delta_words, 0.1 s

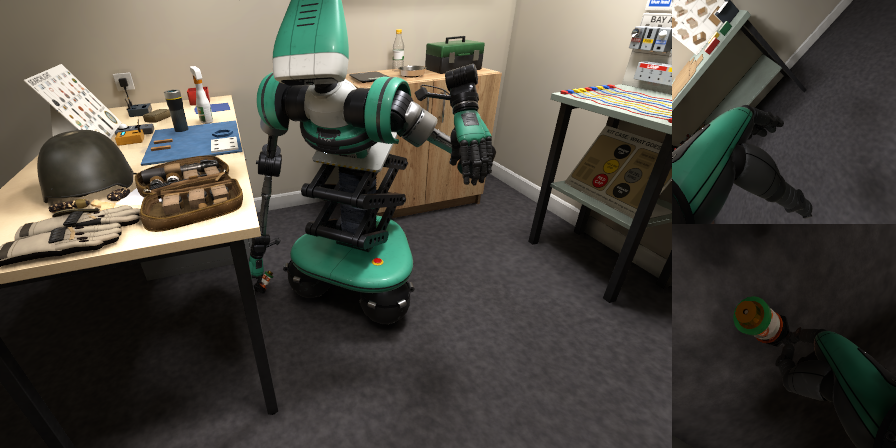R -459 1098 1449, -67 61 42, 30 74 -60, 0, tips 33 78 95, 29 111 121, 6 40 64, -10 37 58, -22 38 55. L 287 386 889, 1 100 0, -5 0 100, 96, tips 15 12 123, 21 -106 124, 4 -106 125, -12 -107 122, -28 -104 102. Base. Camera 1207, -3 51 86, 100 5 0

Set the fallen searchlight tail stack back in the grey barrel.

R right 1 down 3 near 1t500500500i505508496m500500500r500500500l500500500 L right 0 B500500500
